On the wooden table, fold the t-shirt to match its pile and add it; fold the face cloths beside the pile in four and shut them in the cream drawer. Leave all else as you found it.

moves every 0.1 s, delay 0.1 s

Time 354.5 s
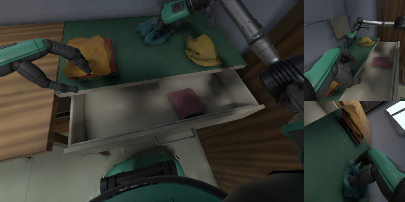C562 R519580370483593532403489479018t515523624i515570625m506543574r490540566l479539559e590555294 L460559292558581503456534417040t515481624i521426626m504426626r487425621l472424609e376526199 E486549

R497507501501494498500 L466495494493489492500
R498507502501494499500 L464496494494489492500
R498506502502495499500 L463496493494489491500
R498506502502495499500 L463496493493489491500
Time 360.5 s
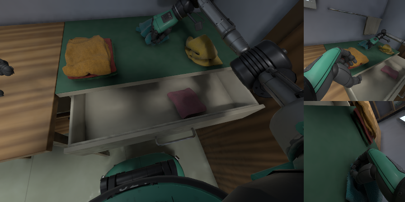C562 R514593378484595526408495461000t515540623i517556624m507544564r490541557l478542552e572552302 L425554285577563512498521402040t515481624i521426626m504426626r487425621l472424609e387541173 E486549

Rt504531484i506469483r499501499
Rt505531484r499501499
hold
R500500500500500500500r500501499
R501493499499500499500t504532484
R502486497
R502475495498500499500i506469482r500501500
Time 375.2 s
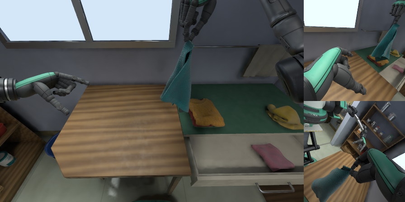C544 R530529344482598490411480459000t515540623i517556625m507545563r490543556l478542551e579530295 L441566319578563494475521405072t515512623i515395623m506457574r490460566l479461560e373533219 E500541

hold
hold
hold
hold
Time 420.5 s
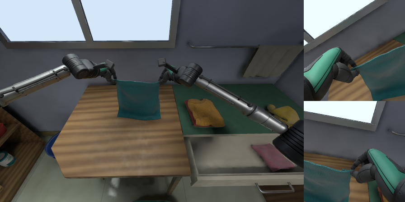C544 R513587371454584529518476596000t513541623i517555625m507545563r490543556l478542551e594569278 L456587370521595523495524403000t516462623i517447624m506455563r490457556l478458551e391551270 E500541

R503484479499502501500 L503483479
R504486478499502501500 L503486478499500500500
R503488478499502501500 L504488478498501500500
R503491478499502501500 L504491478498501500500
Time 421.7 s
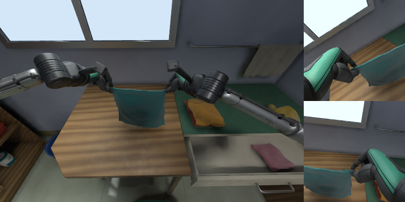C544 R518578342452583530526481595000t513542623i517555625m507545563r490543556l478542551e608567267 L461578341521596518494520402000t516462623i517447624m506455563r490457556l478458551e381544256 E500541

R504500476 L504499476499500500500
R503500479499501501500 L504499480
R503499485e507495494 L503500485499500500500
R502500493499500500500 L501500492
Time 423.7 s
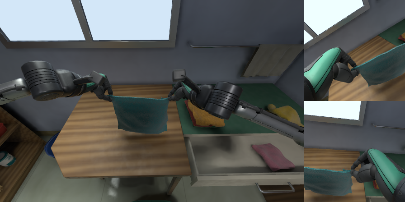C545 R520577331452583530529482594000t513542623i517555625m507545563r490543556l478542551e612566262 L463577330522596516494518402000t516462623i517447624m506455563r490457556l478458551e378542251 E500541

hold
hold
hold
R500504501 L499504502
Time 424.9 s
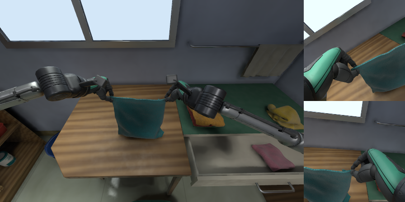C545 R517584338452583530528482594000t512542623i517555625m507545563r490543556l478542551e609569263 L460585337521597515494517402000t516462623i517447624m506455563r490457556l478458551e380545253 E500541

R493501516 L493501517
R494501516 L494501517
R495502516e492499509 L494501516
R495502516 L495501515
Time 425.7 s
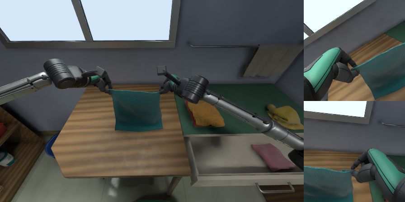C544 R513587352452583530528483594000t512542623i517555625m507545563r490543556l478542551e601571271 L455586351522596515493517402000t516462623i517447624m506455563r490457556l478458551e382547258 E500541

R497502516 L496502516
R497502516 L497502516
R497502515 L497501515
R498502512 L498501512
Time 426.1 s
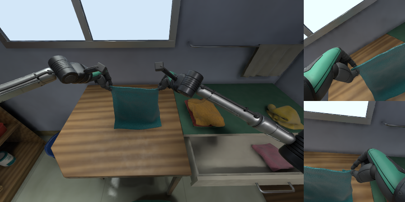C545 R511587359452583530528483594000t512542623i517555625m507545563r490543556l478542551e597571274 L454587358522596515493517402000t516462623i517447624m506455563r490457556l478458551e384547262 E500541

R499501509 L499501509
hold
R500499501
hold
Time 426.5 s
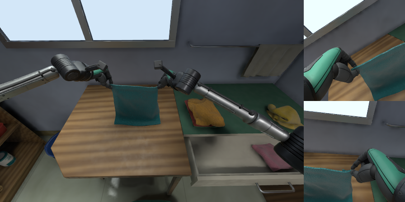C545 R511588362452583530528483594000t512542623i517555625m507545563r490543556l478542551e595572276 L453588361522596515494517402000t516462623i517447624m506455563r490457556l478458551e386548264 E500541

hold
L500500500
hold
hold
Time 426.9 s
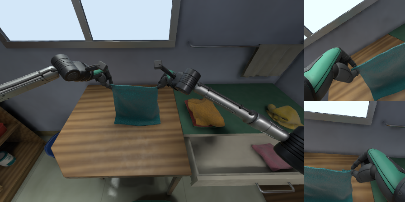C545 R511588362452583530529482594000t512543623i517556625m507545563r490543556l478542551e595572276 L453588361521596515494517402000t516462623i517447624m506455563r490457556l478458551e386548264 E500541

hold
hold
hold
hold
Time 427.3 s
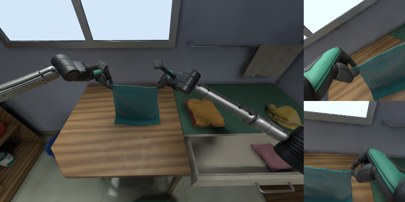C545 R511588362452583530529482594000t512543622i517556625m507545563r490543556l478542551e595572276 L453588361521596515494517402000t516462623i517447624m506455563r490457556l478458551e386548264 E500541

hold
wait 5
R499504503499499500500 L499504503
R499509506498499500500 L498509506499500500500
R498513509498498500500 L498513509498500500500
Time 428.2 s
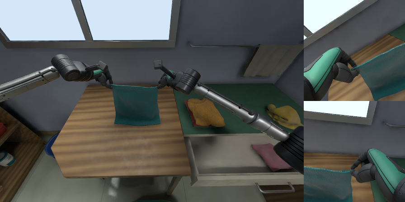C545 R510588362452583529528483594000t512543622i517556625m507545563r490543556l478542551e595572276 L453588361521596515494517402000t516462623i517447624m506455563r490457556l478458551e386548264 E500541

R498515512497497500500e495498504 L498515512497500500500
R499517513497497500500e494497505 L498517512497500500500
R499516512497498500500 L498517512498500500500
R498517511497498499500 L498517512498500500500
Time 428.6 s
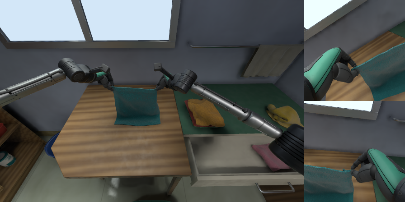C544 R510595367451584524524487596000t512543622i517556625m507545563r490543556l478542551e592572278 L452595366522597511493513401000t516462623i517447624m506455563r490457556l478458551e389551267 E500541

R498516512498498499500 L498516512498500500500
R499516512499498499500 L499517512
R500516513499497499500 L499517512499499500500
R499516513499497499500 L499516512
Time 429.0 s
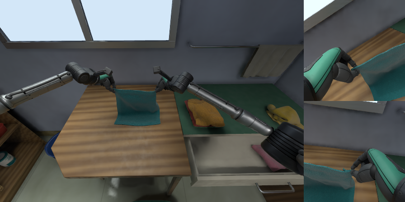C544 R509603372452586519521490597000t512543622i517556625m507545563r490543556l478542551e589572280 L452603371522597508493510401000t516462623i517447624m506455563r490457556l478458551e393553271 E500541

R499516512499498499500 L499516512499499500500
R499516512499498499500 L499516512
R499515512499498499500 L499516511499499500500
R499512509 L499513509
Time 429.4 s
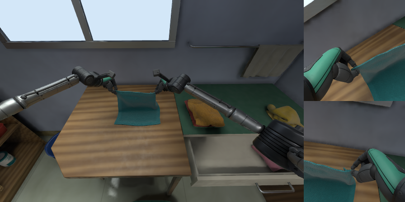C544 R509609377452586516517492598000t512543622i517556625m507545563r490543556l478542551e584572282 L451609376522597507494508401000t516462623i517447624m506455563r490457556l478458551e398556275 E500541

R500509507499499500500 L500509507
hold
Ri506467481
R501499500 L500499500
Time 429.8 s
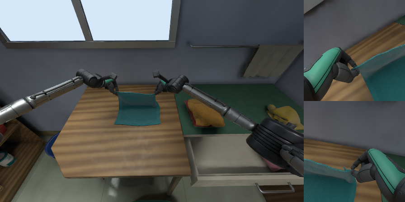C544 R508614381452587513515494599000t512543622i517556625m507545563r490543556l478542551e581572283 L451615380522597506495507400000t516462623i517447624m506455563r490457556l478458551e401558277 E500541

R501500500
hold
hold
hold
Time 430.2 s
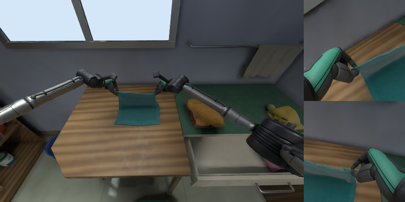C544 R508615381452587513515493599000t512543622i517555625m507545563r490543556l478542551e581572283 L451615380522597506495508400000t516462623i517447624m506455563r490457556l478458551e401558277 E500541

Rt508530484
hold
L500500499499500500500
hold
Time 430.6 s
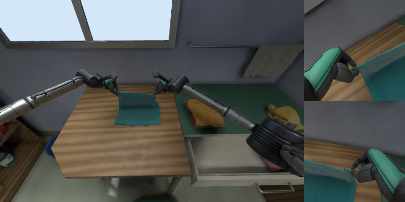C544 R508614381452587513515493599000t512543622i517555625m507545563r490543556l478542551e581572283 L451615380522597506495508400000t516462623i517447624m506455563r490457556l478458551e401558277 E500541

L500499500
Rt508530484
hold
Rt509519490i503485490
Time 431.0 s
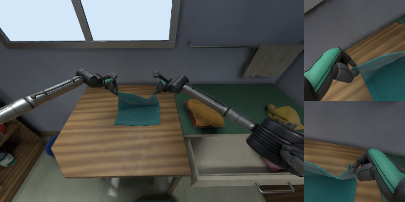C544 R508614381452587513515493599000t509554618i519538618m507545563r490543556l478542551e581572283 L451614380522597506495507400000t516462623i517447624m506455563r490457556l478458551e401558277 E500541

Rt509518490i503487492
Rt506487507i497516508m499498512r500497510l501497508
Rt506490506i497513507
Ri498510505
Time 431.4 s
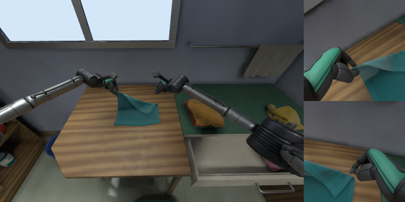C544 R508614381452587513515493599000t508551620i519542621m506543568r490541561l479540555e581572283 L451614380522597506495507400000t516462623i517447624m506455563r490457556l478458551e401558277 E500541

Rt508503500i500498500m500501502r500500502l500500501
Rt507497502i500504502m500500497r500500497l501500497
Rt507495502i500505502
Rt506495502m500500497r500500497
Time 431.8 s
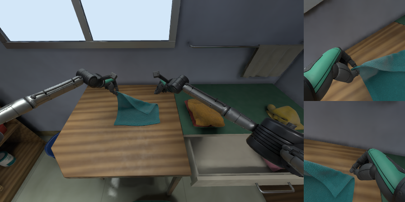C544 R508614381452587513515493599000t508550621i518544623m506544572r490540564l479539557e581572283 L451614380522597506495507400000t516462623i517447624m506455563r490457556l478458551e401558277 E500541

Ri500505502m500500497r500501498l500501498
Ri501505503l500501499
R498502498500498498500t505494502i501506503l500501500
R494506497500496497500t505492502i501508503m500500502r500500502l500500502
R491511495499494495500t504485502i500514503m500500505r500499503l500499504
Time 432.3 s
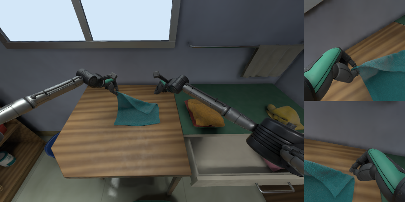C544 R508615380453588513514493599000t509549621i519545624m506544569r490541561l479540555e581572283 L451614380522597506495507400000t516462623i517447624m506455563r490457556l478458551e401558277 E500541

R488514494499493494500t503487503i500514504r500499503l500499504
R488515494499492493500t503487502i500513503r500500502l500500502
R488516494499491493500t501495501i499505500r500500502l500500501e491496506
R489517493499491493500t501493501i498505499
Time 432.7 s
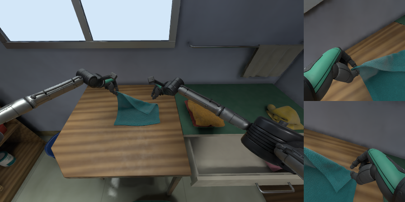C544 R504621378460591507503494600000t512536623i520559627m506544574r490540565l479539559e577572285 L451614380522597506495507400000t516462623i517447624m506455563r490457556l478458551e401558277 E500541

R490516494499491493500t501496501
R489517494498492493500t501495501i498505500
R489517494499493494500t501493500i498507499
R489517494499494494500
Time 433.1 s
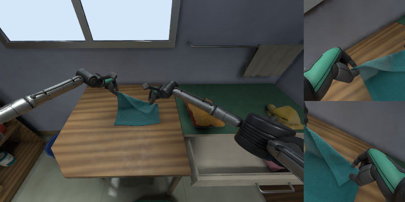C544 R500628375469595500490497599008t513530624i518564626m506544574r490540566l478539559e572571287 L451614380522597506495507400000t516462623i517447624m506455563r490457556l478458551e401558277 E500541

R491518494499494494500
R492518496499495495500t502498501i499502500
R494519498500497496500
R496516499i499500500
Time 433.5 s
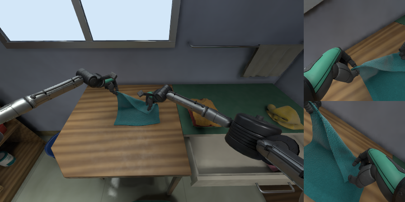C544 R496636373478597496481499598017t514524624i516569625m506544574r490540566l479539559e566572288 L451614380522597506495507400000t516462623i517447624m506455563r490457556l478458551e401558277 E500541

R498513499500499499500
R499508499t500501500
hold
hold
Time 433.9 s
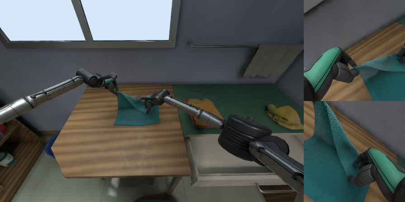C544 R495642373480598496479500598018t515524625i515569625m506544574r490540566l479539559e562573287 L451614380522597506495507400000t516462623i517447624m506455563r490457556l478458551e401558277 E500541

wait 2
R500500500
R500501500
R500502500
R499502500
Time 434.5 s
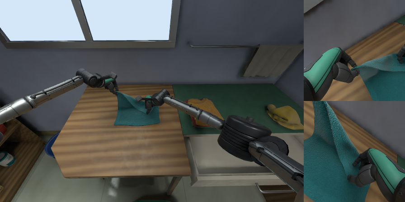C544 R495643373480598496479500598017t515525625i515569625m506544574r490540566l479539559e562573287 L451614380522597506495507400000t516462623i517447624m506455563r490457556l478458551e401558277 E500541

R499502500
R499502500
R500502499t500502500
R500502499t501510498i501492499m500500499r500500499l500500499
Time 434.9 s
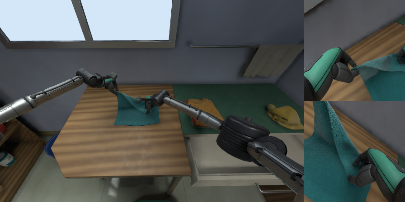C544 R494643373480598496479500598017t515525625i515569625m506544574r490540566l479539559e561574287 L451614380522597506495507400000t516462623i517447624m506455563r490457556l478458551e401558277 E500541

Rt501517495i502485496m500500497r500500497l501500497
R500502500t501519495i502482495
R500502500t500511497i501489497m500500497r500500497
Rt500502500i500497500m500500497r500500497l501501497
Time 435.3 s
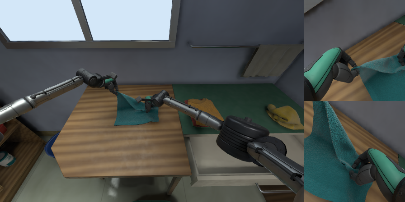C544 R494644373480598496479500598000t516537622i517559623m506544571r490540564l479539557e561574287 L451614380522597506495507400000t516462623i517447624m506455563r490457556l478458551e401558277 E500541

R500502499t499500500i500499500m500500497
Rt499498501i499501501m500500497r500500497
Rt499499501l500500499
Rt499497501i499502501m500500501r500500501l500500501
Rt499496501i499504501m500500507r500500506l500499506
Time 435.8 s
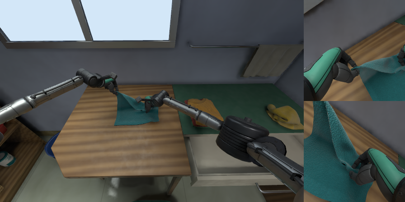C544 R494644373480598496479499598001t516536623i516559624m506544567r490540560l479540554e561574287 L451614380522597506495507400000t516462623i517447624m506455563r490457556l478458551e401558277 E500541

Rt500503499i501497499m500500506r500501505l500499505
R501502500t501510497i502491497m500500501r499501500l500500501
Rt501514496i502487496m500500497r500500497l500500497
Rt502518493i503482493r500500497
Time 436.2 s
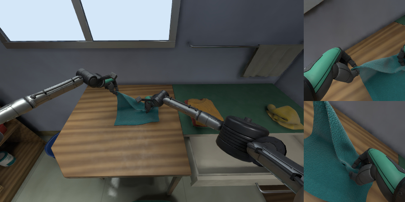C544 R494644373480598496479500598001t516536623i516559624m506544573r490540564l479539559e561574287 L451614380522597506495507400000t516462623i517447624m506455563r490457556l478458551e401558277 E500541

R500502500t503527487i505473486m500500497r500500497l501501498
Rt503529486i505472485m500500497r500500497l501501498
Rm500500497l501501498
Ri505472485m500500497r500501497l500500498
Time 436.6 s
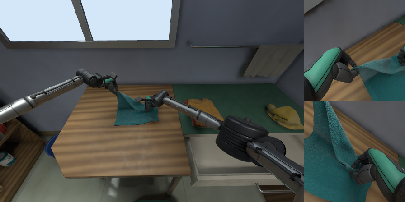C544 R494644373480598496479500598000t516538622i517557623m506544568r490540560l479540555e560574287 L451614380522597506495507400000t516462623i517447624m506455563r490457556l478458551e401558277 E500541

Rt503529485m500500497l500500498
R501503500i505471485m500500497
Rm500501498r499501498l500501498
Rm500501498
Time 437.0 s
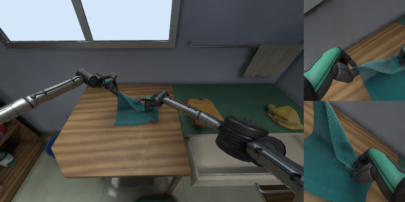C544 R494644373480598496479499598000t517539622i517557624m507544564r490541557l479540552e560574287 L451614380522597506495507400000t516462623i517447624m506455563r490457556l478458551e401558277 E500541

Rt503530485i506470484r499501499
Rr500502499l500501499
hold
R501503499t503531485
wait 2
R501498499
R502496499i506469483
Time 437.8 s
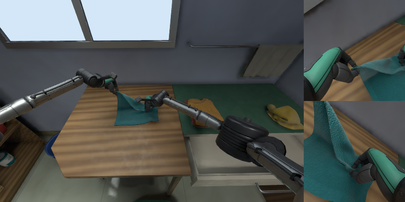C544 R494644373479598496479499598000t516539623i516557624m507545563r490543555l478542550e560574287 L451614380522597506495507400000t516462623i517447624m506455563r490457556l478458551e401558277 E500541

R502493499t504531484
R501490498
R501490498
R501492498
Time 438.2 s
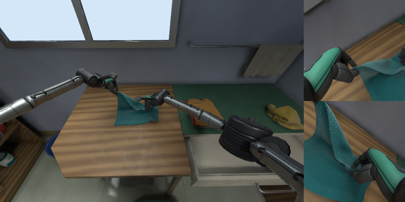C545 R494641372480598496479500598000t516539623i517557624m507545563r490543555l478542550e563573287 L451614380522597506495507400000t516462623i517447624m506455563r490457556l478458551e401558277 E500541

hold
hold
hold
hold
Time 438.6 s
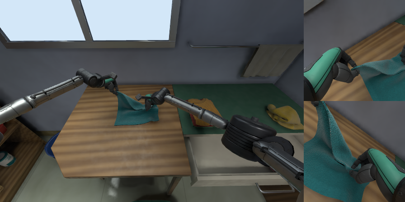C545 R495639371480598496479500598000t516539623i517557624m507545563r490543555l478542550e564573287 L451614380522597506495507400000t516462623i517447624m506455563r490457556l478458551e401558277 E500541

hold
R500502500
R500504500
R500506500
R500507500
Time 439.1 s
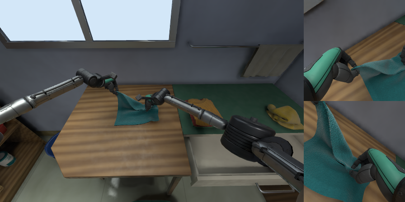C544 R495640372480598496479500598000t516539623i517557624m507545563r490543555l478542550e564573287 L451614380522597506495507400000t516462623i517447624m506455563r490457556l478458551e401558277 E500541

R500507500
R500505500
hold
hold
